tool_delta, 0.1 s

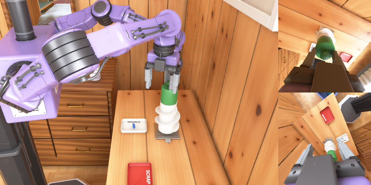R 76 409 705, 0 100 0, -93 0 36, 83. L 135 519 921, 0 100 0, 19 0 -98, 56. Camera 795, 0 52 85, 100 0 0

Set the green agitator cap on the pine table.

R500500500 L500500499500500500460
